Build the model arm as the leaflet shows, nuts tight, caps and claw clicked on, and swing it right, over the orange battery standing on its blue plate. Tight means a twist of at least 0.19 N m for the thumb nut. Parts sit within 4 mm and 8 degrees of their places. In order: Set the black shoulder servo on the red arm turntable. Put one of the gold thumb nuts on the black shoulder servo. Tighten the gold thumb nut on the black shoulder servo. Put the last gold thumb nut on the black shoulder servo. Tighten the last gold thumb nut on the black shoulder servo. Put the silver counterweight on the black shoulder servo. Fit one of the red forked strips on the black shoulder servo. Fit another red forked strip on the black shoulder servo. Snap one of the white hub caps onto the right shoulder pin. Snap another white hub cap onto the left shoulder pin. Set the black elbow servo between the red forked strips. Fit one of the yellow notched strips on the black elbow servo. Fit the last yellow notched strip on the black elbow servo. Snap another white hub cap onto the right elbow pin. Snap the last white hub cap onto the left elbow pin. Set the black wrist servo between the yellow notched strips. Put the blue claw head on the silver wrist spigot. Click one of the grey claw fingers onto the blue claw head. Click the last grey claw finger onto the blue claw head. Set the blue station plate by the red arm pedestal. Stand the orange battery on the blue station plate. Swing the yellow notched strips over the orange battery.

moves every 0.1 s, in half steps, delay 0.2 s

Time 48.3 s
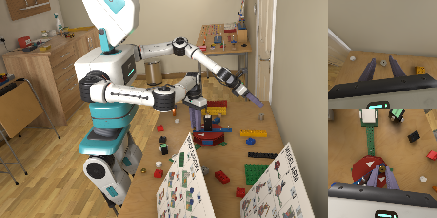C525 R523690582500600499440500580025e490616515 L612680619571571507510501400049e514602661

R500500500500550500500
R500500500500598500500
R500500500500612500500
R500500500500614500500
R500500500500614500500
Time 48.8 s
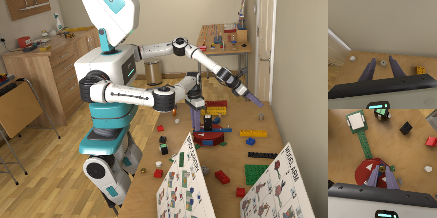C525 R523690582499600500473500596024e490617515 L612680619571571507510501400049e514602661

R500500500498614499500e498514501
R500500500498614499500
R500498500498614499500
R500498500500614500500
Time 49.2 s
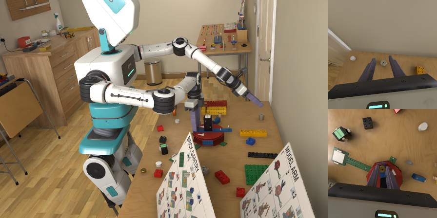C525 R523690582500600500557500582024e489619515 L612680619571571507510501400049e514602661

R500498500500614500500
R500498500500614500500
R500498500500614500500
R500498500500614500500
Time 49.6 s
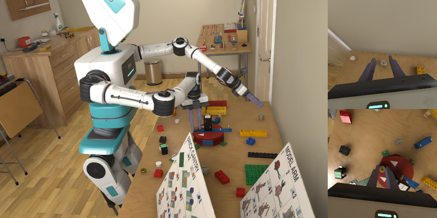C525 R523690582500600500600500509024e489621515 L612680619570571507510501400049e514602661

R500498500500614500500
R500498500500614500500
R500498500500614500500
R500498500500614500500
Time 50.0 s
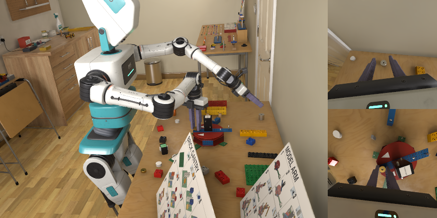C525 R523690582500600500571500429024e489624516 L612680619571571507510501400049e514602661

R500498500499616502500
R500498500499616502500e496522507
R500498500498614499500
R500498500498614499500
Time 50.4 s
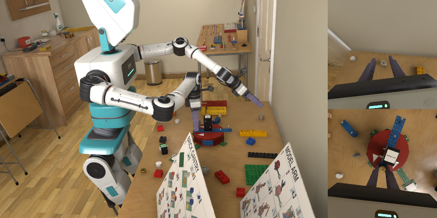C525 R523690582499600500490500400024e488627516 L612680619571571507510501400049e514602661

R500498500498614499500
R500498500500614500500
R500498500499606502500
R500498500499564502500
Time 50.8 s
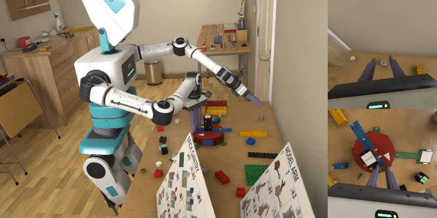C525 R523690582500600500417500444024e487632517 L612680619571571507510501400049e514602661

R500498500500522500500
hold
hold
hold
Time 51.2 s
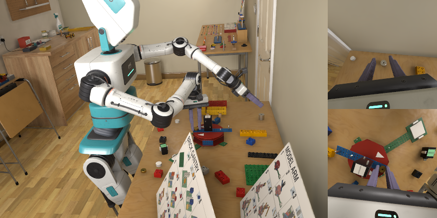C525 R523690582500600500400500491024e486634518 L612680619571571507510501400049e514602661

hold
R500496500
hold
hold
R500496500500500500511
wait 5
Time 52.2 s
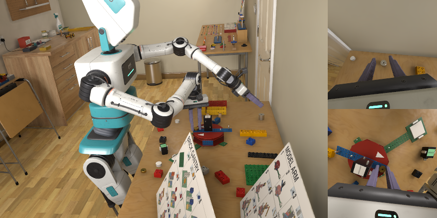C525 R523690582500600500400500491035e486634518 L612680619571571507510501400049e514602661

R499502502499474502500
R498500501499428502500
R498500499500398500500
R501500498501388498500
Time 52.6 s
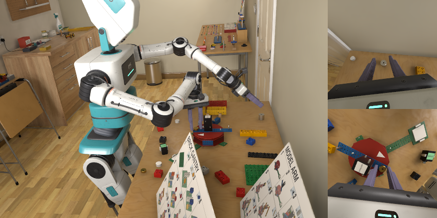C525 R523689583499600500403499476035e486633518 L612680619571571507510501400049e514602661

R500500500502386501500
R500500500502388501500
R500500500500388500465
R500498500500386500500
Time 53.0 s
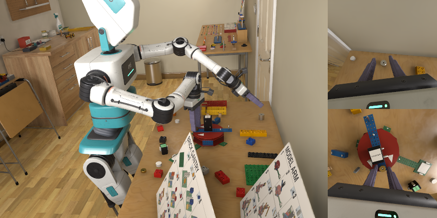C525 R523689583499600500455499411035e488629517 L612680619571571507510501400049e514602661

R500498500500412500500
R500500500500460500500
hold
hold
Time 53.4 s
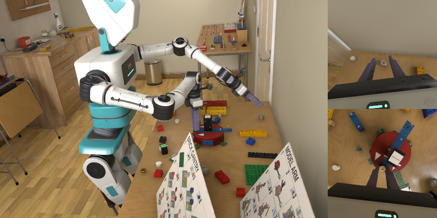C525 R523689582500600499524499403024e488625516 L612680619571571507510501400049e514602661

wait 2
R500500500500548500500
R500500500500596500500
R500500500500612500500
R500500500500614500500
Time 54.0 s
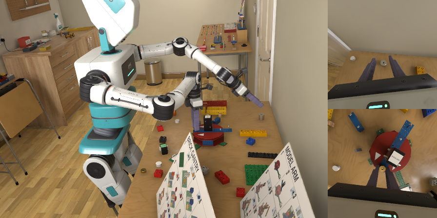C525 R523689582500600499510499401024e488626516 L612680619571571507510501400049e514602661

R500500500501616498500e494524505
R500500500501616498500
R501500498500616500500
R499500498500466500500
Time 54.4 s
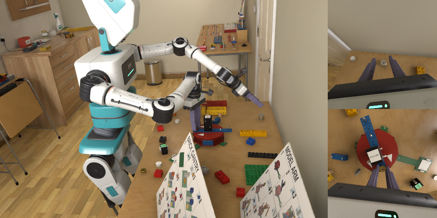C525 R523689583500600499431499428024e487630517 L612680619570571507510500400049e514602661

hold
hold
hold
R502500501500498500500
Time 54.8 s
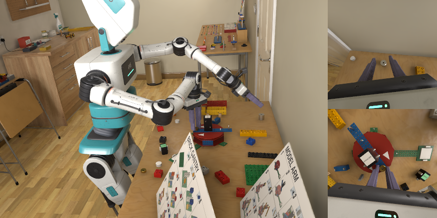C525 R522689583500600500424500435025e487630517 L612680619571570507510501400049e514602661

R504500501500508500500
R504500501500528500500
R502500499498548499500
R502500494498558499500
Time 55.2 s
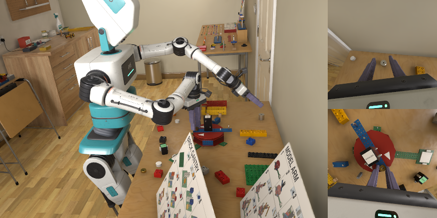C525 R522689583499600500425500434024e487630517 L612680619571571507510501400049e514602661

R500500494498550499500
R497500495499528502500
hold
R497500495498504501500
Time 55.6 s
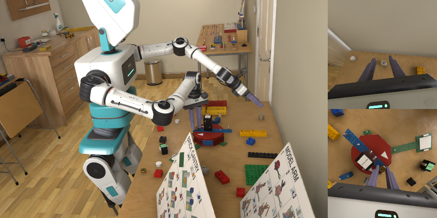C525 R523689583500600500407500464025e487632518 L612680619570571507510501400049e514602661

hold
hold
R499500498
R502500501499502502510
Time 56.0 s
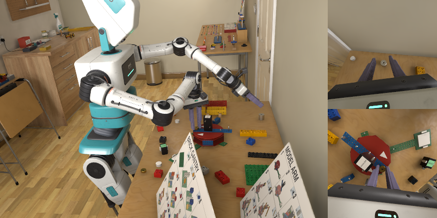C525 R523689583500600500405500467024e487632518 L612680619570571507510500400049e514602661

hold
hold
R502500501
hold
hold
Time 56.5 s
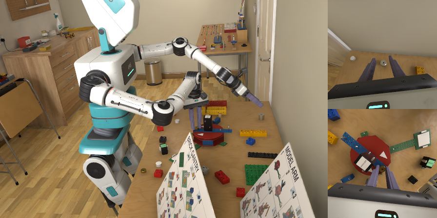C525 R523689583500600500405500468028e487632518 L612680619571570507510501400049e514602661

hold
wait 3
R500502500
hold
hold
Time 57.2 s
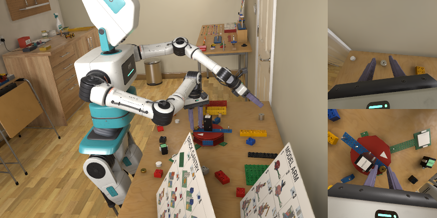C525 R523689583499600500405499468034e487632519 L612680619571571507510501400049e514602661

hold
R497488511 L496520499e501520502
R491476522498496499500 L494540498e501536504
R491474516498480499500 L499546502
R491478502496462499509 L506540502
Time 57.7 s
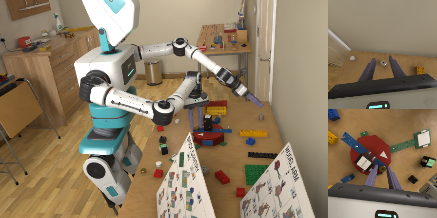C525 R523688584499600500405499468034e487632519 L612682619571571507510501400049e514604661

R490482484497444497500e504468480 L504526499
R488486471497430497500e501462463
R487486460495424494500
R484490456495420494500
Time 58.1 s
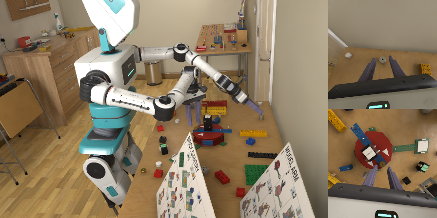C525 R521683585501600498418500443044e489627519 L612690619570571507510501400049e514610659

R485492452495418494500
R485496452498418493500
R483498453500418494500
R480498456500418494500
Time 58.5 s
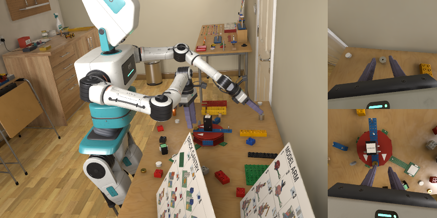C525 R518681576508600497465500406043e486622508 L612690619571571507510500400049e514610660

R477500460500420494500
R472502460502420494500
R468504461504418495500e446504436
R463504464504420495500e443504439
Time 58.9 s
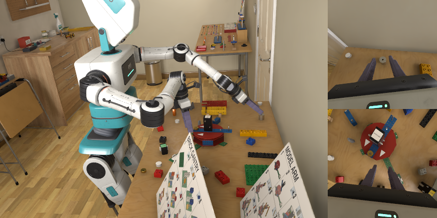C525 R513681566514599503527500404043e478620493 L612690619571571507510500400049e514610660

R457506464504422495500e440504444
R452506465505424497500e438498448
R448508463505426497500
R446508463505428497500
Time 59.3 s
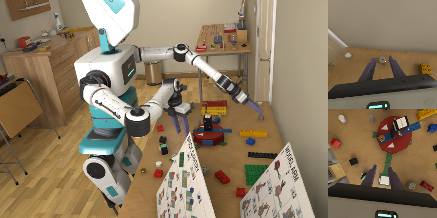C525 R505682557513598515578499437043e465621479 L612690619571571507510500400049e514610660

R443508462506430500500
R439510459506430502500
R439510454506430502500
R435512451506430502500
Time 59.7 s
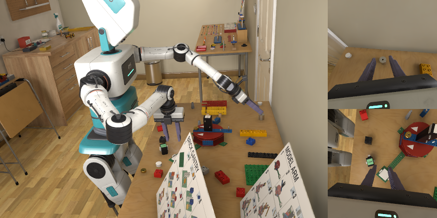C525 R493683549504597524599499487043e451620469 L612690619571571507510500400049e514610660

R433514446506430502500
R432516442505428504500
R431520437503426503500
R434524436503426505500
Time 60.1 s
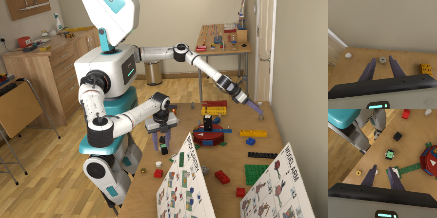C525 R478686538489596526592499540043e437618464 L612690619571571507510500400049e514610660

R444524443503434505500
R456526453503444505500
R471526470501462502500
R484524485499478502500
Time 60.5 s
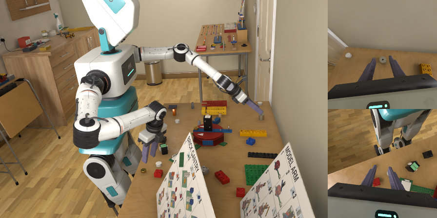C525 R464691525474594519558499581043e427616461 L612690619571571507510500400049e514610660

R494516494
hold
R500500500500500500500
hold
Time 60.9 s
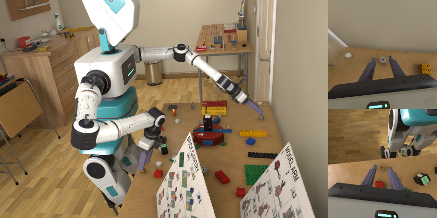C525 R460696521469594514541500591043e426617461 L612690619571571507510500400049e514610660

hold
R499514502
R498526501498502499500
R496528501
R496524501
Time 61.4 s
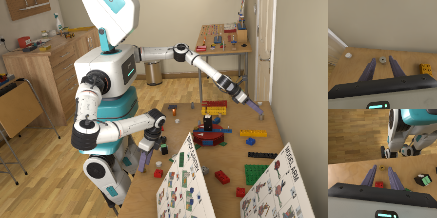C525 R459698521468594514541500591043e426618461 L612690619571571507510500400049e514610659

R498516501
hold
R500500500
hold
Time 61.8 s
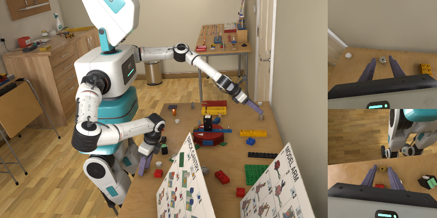C525 R459702521469594514541500591043e427619462 L612690619571571507510501400049e514610659

R500500500500500500460
R500500500500500500460
R500500500500500500460
hold
R500500500500500500474
hold
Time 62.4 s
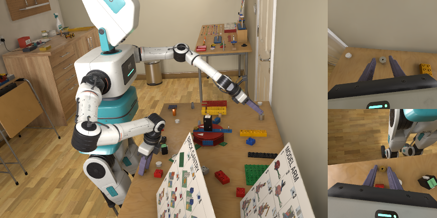C525 R458702521469594514541500591027e427619462 L612690619571571507510500400049e514610659

R502496501
R506478502e501486496
R513460504
R534446510
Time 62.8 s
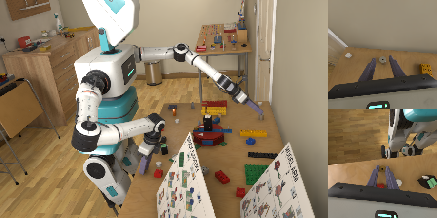C525 R459701521469594514542500591024e427619462 L612690619571571507510501400049e514610660

R561440520
R585438530
R600438537
R605440540
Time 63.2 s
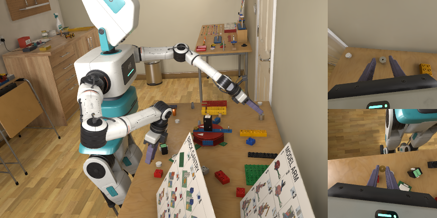C525 R469689524469594514542500591024e433618463 L612690619571571507510501400049e514610659

R608444543e600486549
R609448546501506498500
R611454548501512498500
R612460553501518498500
